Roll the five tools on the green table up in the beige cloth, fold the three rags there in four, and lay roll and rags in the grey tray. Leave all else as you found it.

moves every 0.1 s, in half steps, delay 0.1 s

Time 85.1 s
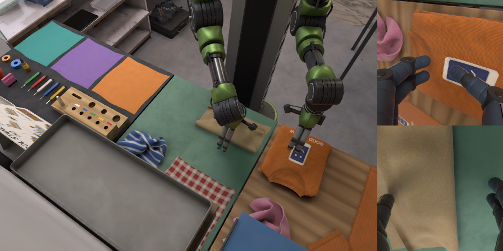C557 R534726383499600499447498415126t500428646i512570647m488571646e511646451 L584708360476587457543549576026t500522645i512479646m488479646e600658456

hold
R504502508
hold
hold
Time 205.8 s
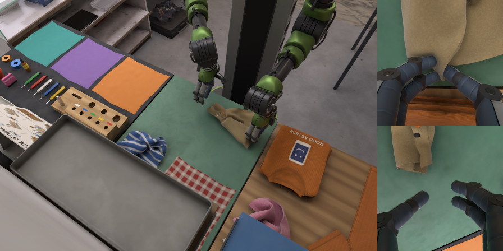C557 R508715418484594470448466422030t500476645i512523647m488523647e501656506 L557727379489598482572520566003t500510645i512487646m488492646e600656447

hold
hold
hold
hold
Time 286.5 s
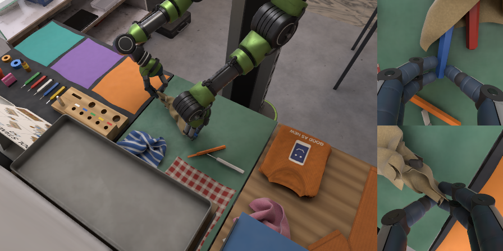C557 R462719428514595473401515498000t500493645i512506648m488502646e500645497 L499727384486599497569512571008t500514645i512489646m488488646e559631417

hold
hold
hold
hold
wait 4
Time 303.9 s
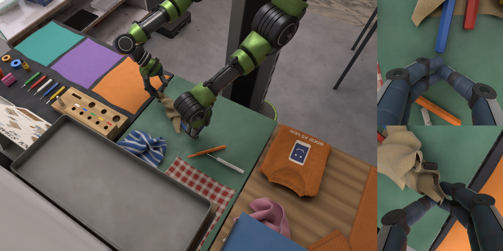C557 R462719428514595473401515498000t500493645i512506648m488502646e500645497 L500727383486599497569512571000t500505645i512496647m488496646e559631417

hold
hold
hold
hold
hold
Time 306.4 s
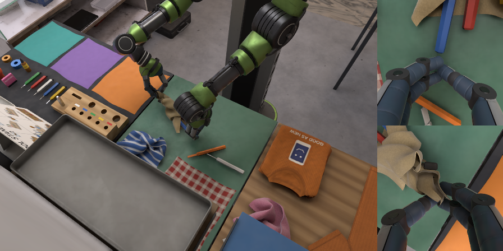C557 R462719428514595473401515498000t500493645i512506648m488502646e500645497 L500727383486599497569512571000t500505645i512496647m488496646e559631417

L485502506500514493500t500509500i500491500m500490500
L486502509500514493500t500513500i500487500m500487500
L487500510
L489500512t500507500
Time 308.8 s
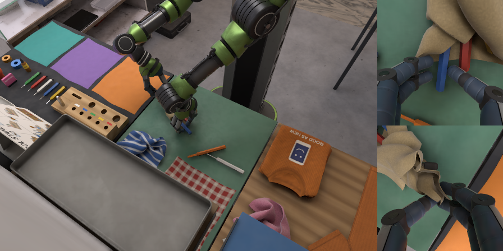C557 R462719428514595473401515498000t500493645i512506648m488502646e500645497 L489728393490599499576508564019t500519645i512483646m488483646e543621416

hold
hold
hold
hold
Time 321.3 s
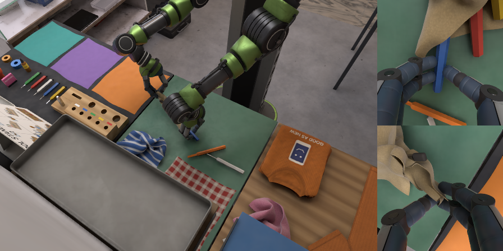C557 R462719428514595473401515498000t500493645i512506648m488502646e501651498 L497727386493600502576504565007t500512644i512488646m488487646e553634415

L512498491
L513498490
L514498488
L514498488
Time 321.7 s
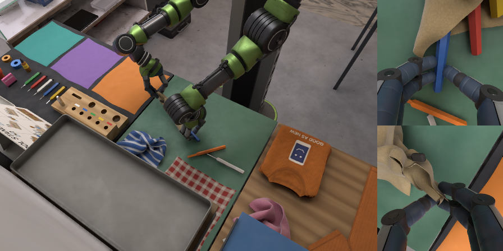C557 R462719428514595473401515498000t500493645i512506648m488502646e501651498 L498727384493600502576504565007t500512644i512488646m488487646e554635415

L510496490
L512496491
L512498491
L512498491
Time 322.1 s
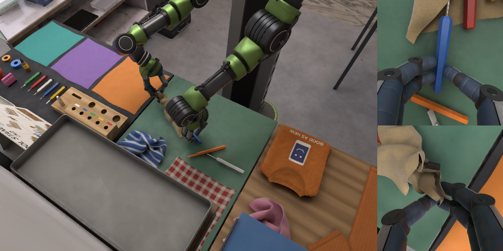C557 R462719428514595473401515498000t500493645i512506648m488502646e501651498 L500727382493600502576504565007t500512644i512488646m488487646e555635414

hold
hold
hold
hold
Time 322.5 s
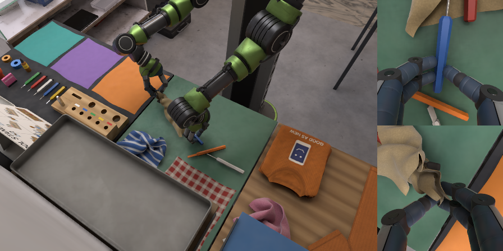C557 R462719428514595473401515498000t500493645i512506648m488502646e501651498 L501727381493600502576504565007t500512644i512488646m488487646e555635414

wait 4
L510490490497496500500
L520482480492494501500
L531478473489492502500
L538480473489492502500
L542484474488492503500
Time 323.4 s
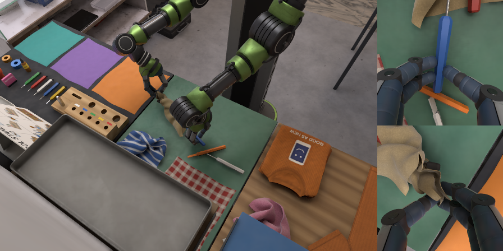C557 R462719428515595473401515498000t500493645i512506648m488502646e501651498 L504724378493600498574507567007t500512644i512488646m488487646e561639416

L549488475488492503500
L561494479488488506500
L573498483488484506500
L594500491487482508500
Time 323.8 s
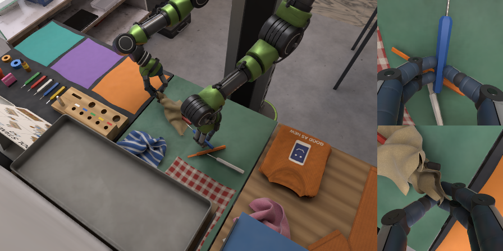C557 R462719428515595473401515498000t500493645i512506648m488502646e501651498 L512723373491599490569514571007t500512644i512488646m488487646e571644421

L607500498487482508500
L615500507490482507500
L613498510491480506500
L600500513495480504500
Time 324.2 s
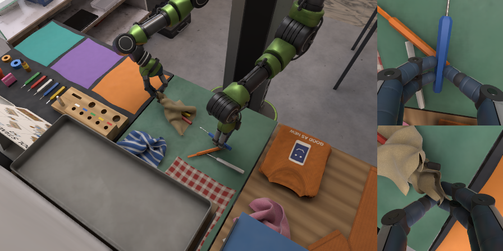C557 R462719428515595473401515498000t500493645i512506648m488502646e501651498 L530723372488598482560522577007t500512644i512488646m488487646e587650432

L585500514496482502500
L565504514500486500500
L548510513503492500500
L533516513505496496500
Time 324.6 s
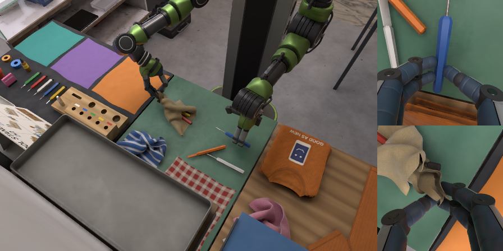C557 R462719428514595473401515498000t500493645i512506648m488502646e501651498 L545723375488597479552524582007t500512644i512488646m488487646e594651439

L523518510508498496500
L514520505508498493500
L506518502506498495500
L502518501505500496500
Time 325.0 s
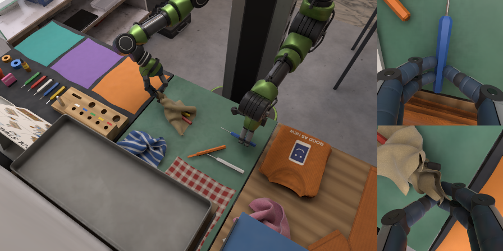C557 R462719428514595473401515498000t500493645i512506648m488502646e501651498 L548726376491598483551519584007t500512644i512488646m488487646e594651438

L502516501504500498500
L502512501504500498500
hold
hold
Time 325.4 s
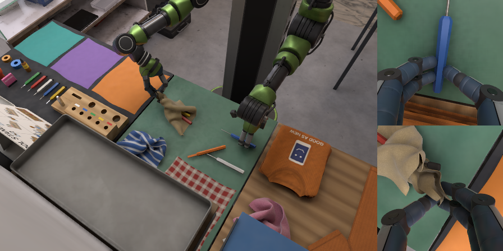C557 R462719428514595473401515498000t500493645i512506648m488502646e501651498 L548729376493599486551516584007t500512644i512488646m488487646e593651437

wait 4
L499498502
hold
hold
L500500500
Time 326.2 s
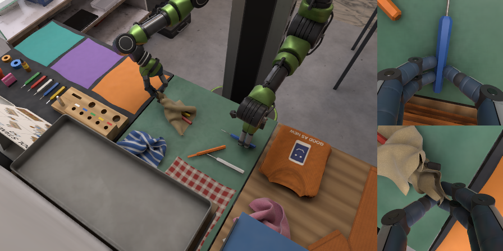C557 R462719428514595473401515498000t500493645i512506648m488502646e501651498 L548729376493599486551515584007t500512644i512488646m488487646e593651436

hold
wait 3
Lt500480490i500517493m500517493
Lt500494497i500505498m500505498
Lt500501500i500499500m500499500
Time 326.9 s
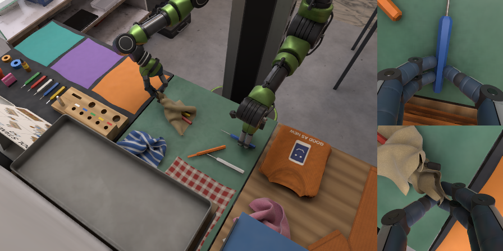C557 R462719428514595473401515498000t500493645i512506648m488502646e501651498 L548729376493599486551515584008t500512644i512487647m488487646e592651436

Lt500502500i500498500m500498500
Lt500503500i500497500m500497500
Lt500503500m500497500
Lt500503500
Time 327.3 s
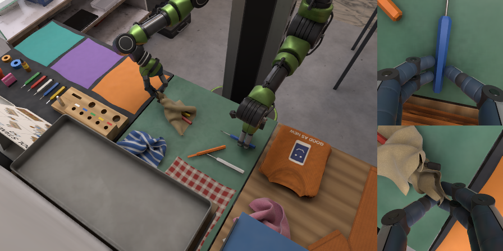C557 R462719428514595473401515498000t500493645i512506648m488502646e501651498 L548729376493599486551515584013t500514644i512484647m488484647e592651436

hold
Lt500502500
hold
Lt500502500
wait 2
Lt500501501
hold
Lt500500501
hold
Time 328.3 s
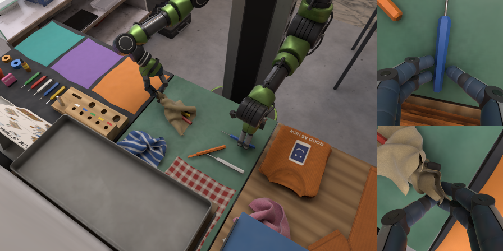C557 R462719428514595473401515498000t500493645i512506648m488502646e501651498 L548729376493599487551515584017t500517644i512483647m488482647e592651436

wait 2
L500484503495500504500
L499470504490500507500
L497464508487500508500i500498499
L494468511488500506500t500501501i500498500
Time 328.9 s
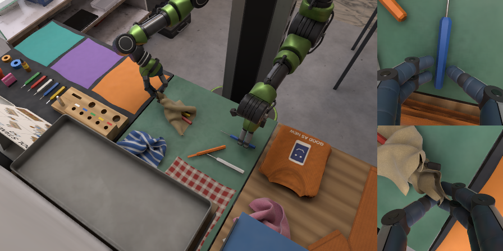C557 R462719428514595473401515498000t500493645i512506648m488502646e501651498 L548725376490598482551520584017t500517645i512483647m488482647e595651440

L490478510494502505500t500502501m500499500
L483488510498504506500i500499500
L476494512502506507500
L469498514504506505500
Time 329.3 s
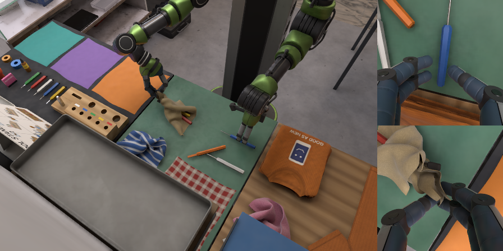C557 R462719428514595473401515498000t500493645i512506648m488502646e501651498 L545723378487597480552524582020t500519646i512482647m488482647e596651442

L461498518505506504500
L454498521506506505500
L445496523506506505500
L438496526505506506500
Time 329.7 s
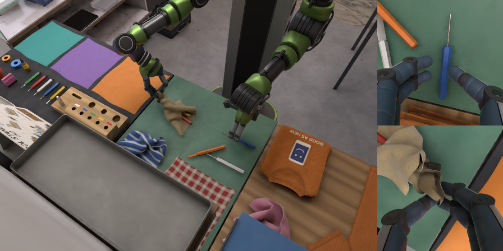C557 R462719428514595473401514498000t500493645i512506648m488502646e501651498 L538722381484597483554523581020t500519646i512482646m488482647e595651440

L430498530505506504500
L423498532506506505500
L416498534510506503500
L409496537512506501500
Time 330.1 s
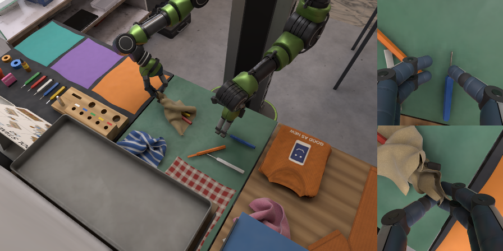C557 R462719428514595473401514498000t500493645i512506648m488502646e501651498 L524722386481597488556521580020t500519646i512482646m488481647e588650436

L404496537513506500500
L397498540514506501500
L390498542514506501500
L392498543514504501500
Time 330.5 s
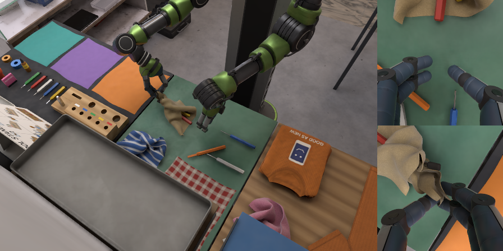C557 R462719428514595473401514498000t500493645i512506648m488502646e501651498 L506722393481598496559515579020t500519646i512481646m488481647e576647429

L423496532510504500500
hold
hold
hold
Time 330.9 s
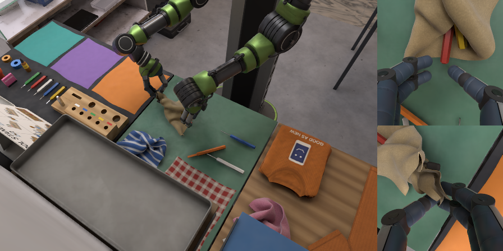C557 R462719428515595473401515498000t500493645i512506648m488502646e501651498 L496722397482598501561511579020t500519646i512481646m488481647e568644426

hold
hold
L502500501
hold
hold
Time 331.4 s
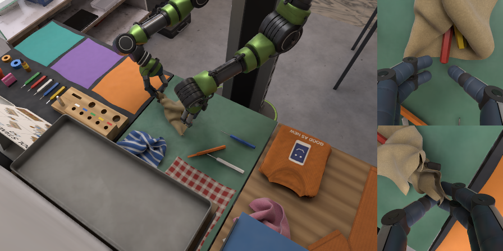C557 R462719428514595473401515498000t500493645i512506648m488502646e501651498 L496722397481598501561511579020t500519646i512481646m488481647e568644426

L491506508499500494500t500497499i500501499m500502499
L482514517497502490500t500494498i500504499m500505499
L475520519497502488500t500497499i500501500m500502499
L480522517498502486500t500495498i500504499m500504499
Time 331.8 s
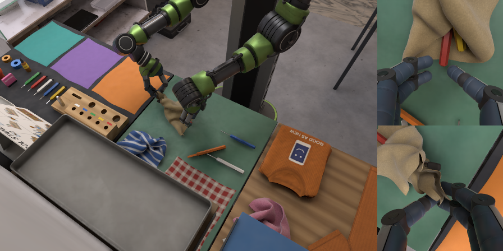C557 R462719428514595473401514498000t500493645i512506648m488502646e501651498 L494724399485599500561509578015t500516644i512483646m488484646e563642425

L486520512498502489500t500503501i500499501m500499501
L493518510500502490500
L498518506500500493500m500498501
L499514502500500493500
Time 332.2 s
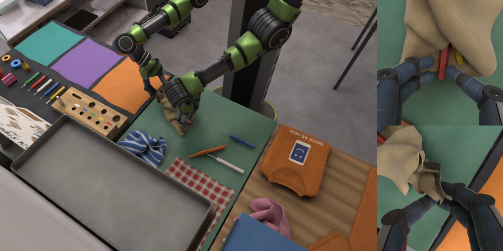C557 R462719428514595473401515498000t500493645i512506648m488502646e501651498 L492728401492600500563505578016t500517645i512483646m488484647e556639423

L502510501
hold
hold
hold
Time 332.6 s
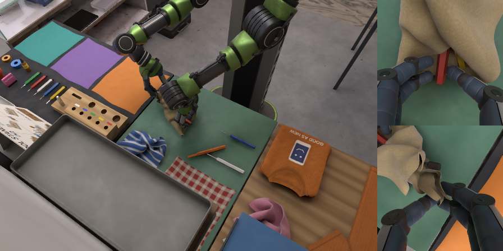C557 R462719428514595473401515498000t500493645i512506648m488502646e501651498 L491729401495600500563503578017t500517645i512483647m488483647e554637423

hold
Lt500501501
Lt500496501i500505500m500505500
hold
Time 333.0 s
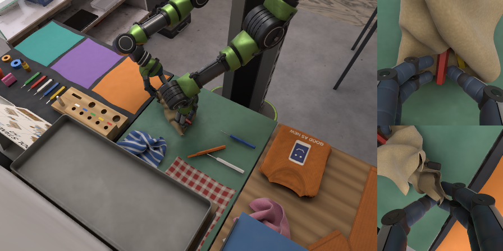C557 R462719428514595473401515498000t500493645i512506648m488502646e501651498 L492729401494600500563504578017t500517645i512483647m488483647e554637423

Lt500495500i500505500m500505500
Lt500499500i500505500m500501500
Lt500494497i500504498m500505498
Lt500482492i500513494m500515494
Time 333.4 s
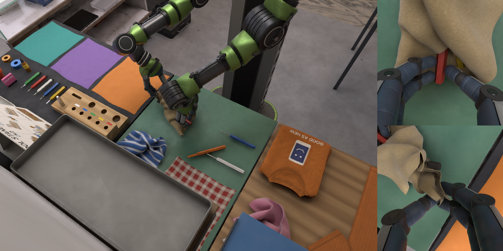C557 R462719428514595473401515498000t500493645i512506648m488502646e501651498 L492729401495600500563503578011t500515646i512487647m488486647e554637423

Lt500472484i500521489m500523489
Lt500469482i500524488m500525487
hold
L503498502t500471483
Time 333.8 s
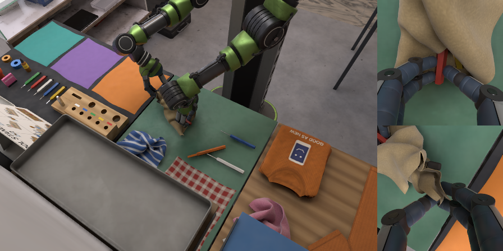C557 R462719428514595473401515498000t500493645i512506648m488502646e501651498 L491729401494600500563504578007t500512644i512488646m488487647e554637423

hold
hold
L503500502
hold
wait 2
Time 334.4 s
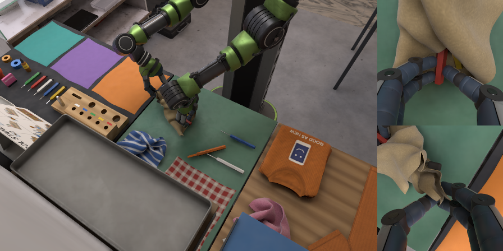C557 R462719428514595473401515498000t500493645i512506648m488502646e501651498 L492729401494600500563504578007t500512644i512488646m488487647e554637423

hold
hold
hold
L504498501
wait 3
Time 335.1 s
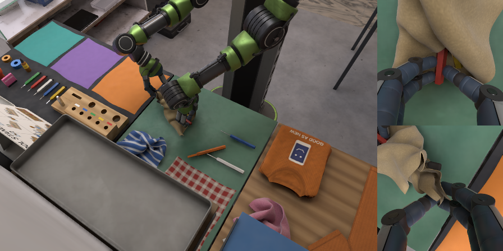C557 R462719428514595473401515498000t500493645i512506648m488502646e501651498 L492729401494600500563504578007t500512644i512488646m488487647e555638423

hold
hold
hold
hold
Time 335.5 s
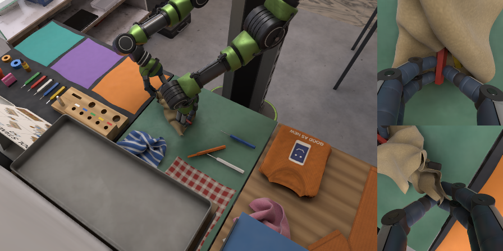C557 R462719428514595473401515498000t500493645i512506648m488502646e501651498 L492729401494600500563504578007t500512644i512488646m488487647e555638423

hold
hold
hold
hold
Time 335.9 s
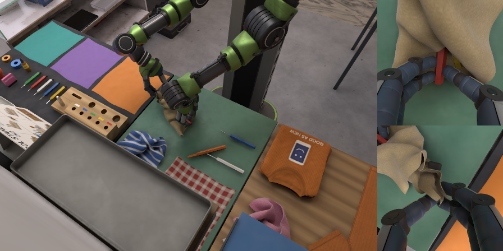C557 R462719428514595473401515498000t500493645i512506648m488502646e501651498 L492729401494600500563504578007t500512644i512488646m488487647e555638423

L508498496
L514496491
L520496487499500502500
L520496487
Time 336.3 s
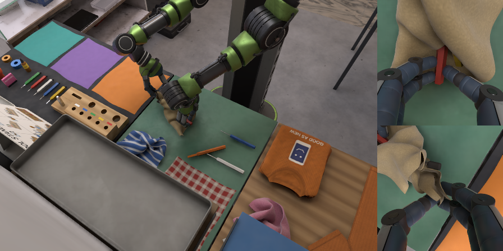C557 R462719428515595473401515498000t500493645i512506648m488502646e501651498 L493729401494600500563504578007t500512644i512488646m488487647e555638423

L520496487498500503500
L520494487
L520494487
L520494487499500502500
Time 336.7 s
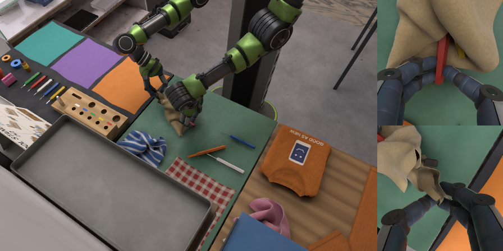C557 R462719428515595473401515498000t500493645i512506648m488502646e501651498 L496729398493600499563505578007t500512644i512488646m488487647e560641424

L520496487499500502500
L520498487499500502500
L514498491
L509498494
